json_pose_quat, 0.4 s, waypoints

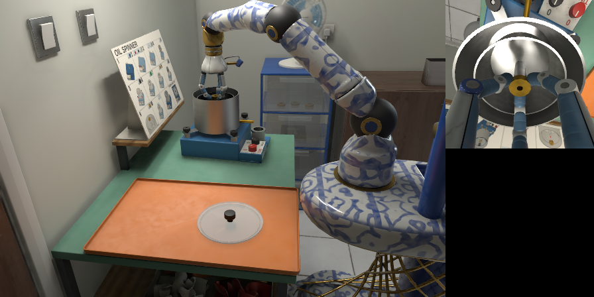R 535 -309 205, 0 0 -100, 22 98 0, 25, tips 0 -20 146, 18 11 146, -18 11 146. Base. Camera 277 889 594, 18 -88 -44, -98 -18 -4
{"arm": {"position": [0.535, -0.309, 0.205], "rotation": [0.002, 0.110, 0.994, 0.000], "gripper": 0.025, "thumb": [0.000, -0.020, 0.146], "index": [0.018, 0.011, 0.146], "middle": [-0.018, 0.011, 0.146]}, "base": [0.000, 0.000, 0.000]}

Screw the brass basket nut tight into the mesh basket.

{"arm": {"position": [0.536, -0.310, 0.204], "rotation": [0.001, 0.537, 0.844, -0.001], "gripper": 0.010, "thumb": [0.000, -0.010, 0.141], "index": [0.003, 0.003, 0.139], "middle": [-0.004, 0.003, 0.140]}}
